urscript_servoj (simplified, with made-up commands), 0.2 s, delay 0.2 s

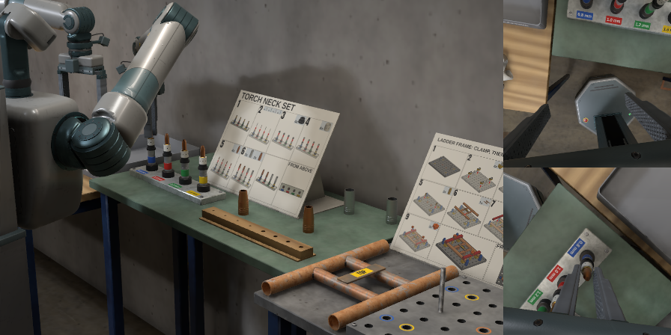R joints 125 -5 -127 75 -42 69 134, 623 88 139, 0 0 -100, 97 25 0, 22. L joints 135 34 -99 128 129 -82 88, 384 121 241, 0 0 -100, 0 -100 0, 128. Torso joints 604. Base. Camera -1234 -1517 757, 80 53 -29, 55 -83 -1
right: servoj([2.1857, -0.0863, -2.2148, 1.3020, -0.7343, 1.1996, 2.3321])
right: rq_move(212)
left: servoj([2.3490, 0.5993, -1.7324, 2.2268, 2.2551, -1.4363, 1.5274])
left: rq_move(0)
set_torso([0.604])
set_base([0.000, 0.000, 0.0000])

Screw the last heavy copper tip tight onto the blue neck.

right: servoj([2.0896, -0.0281, -2.0417, 1.3016, -0.9240, 1.3058, 1.5049])
set_base([0.000, 0.000, -0.0001])
